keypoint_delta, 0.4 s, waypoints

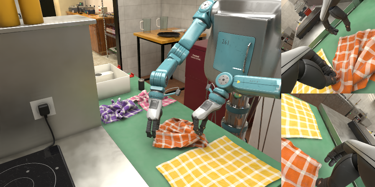R 44 544 754, 0 100 0, -37 0 -93, 44, tips 15 17 124, 22 76 125, 4 76 126. L 223 530 726, -1 100 0, 86 1 51, 0, tips 14 -38 125, 22 -49 125, 5 -49 125. Base. Camera 601, -1 44 90, 100 3 0

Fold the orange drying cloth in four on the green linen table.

R508520495492501508506501494t500499500i500500500m500500500 L500500501500499498500499498t502482493i498511495m500506497 B500499500
